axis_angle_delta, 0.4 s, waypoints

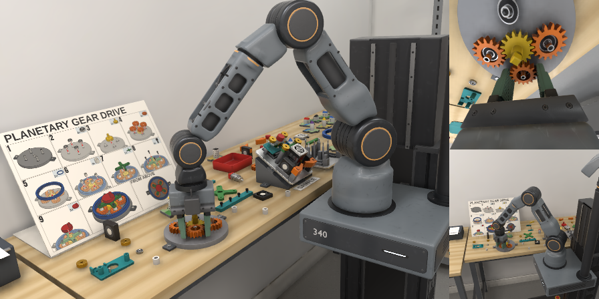R 388 -249 34, 0 0 -100, -68 74 0, 43. Base. Camera 1006 365 482, -74 -61 -29, -62 78 -7

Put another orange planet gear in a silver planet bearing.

position: 0.0 0.0 -0.8; rotation: 0.08 0.73 -0.67 0.6; gripper: 3.2
base: 0.0 0.0 0.0
